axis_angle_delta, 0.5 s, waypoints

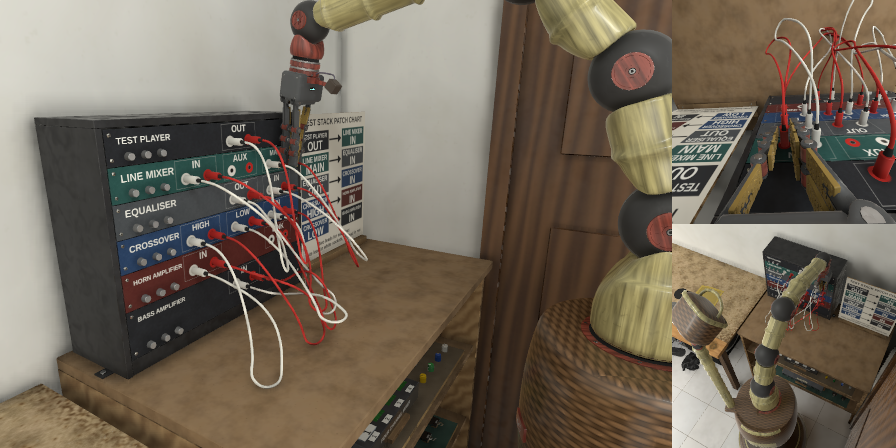R 681 -275 336, 17 -8 -98, 36 93 -1, 18. Base. Camera 398 724 461, 18 -95 -27, -98 -18 0

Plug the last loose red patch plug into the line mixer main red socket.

position: -0.9 0.3 1.3; rotation: -0.73 -0.41 -0.54 0.1; gripper: 2.5
base: 0.0 0.0 0.0
